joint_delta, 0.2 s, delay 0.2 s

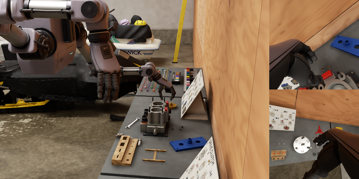R joints 1 118 97 -71 82 -137, 377 -456 1452, -40 23 -89, 71 -54 -46, 96, tips 15 -12 123, 26 105 124, 5 106 125, -16 106 122, -40 102 103. L joints 8 37 81 40 -52 -6, 518 524 1036, 3 1 -100, -100 -1 -3, 42, tips 15 -18 124, 23 -75 125, 5 -75 125, -11 -40 66, -27 -38 59. Torso joints 698. Base. Camera 627 -1329 1753, -16 93 -33, 99 16 -2

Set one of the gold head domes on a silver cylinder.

R498501502502497502500t500500500 L502503497503501497501t500501500i500500500m500500500r500499500l500500500 B500512500
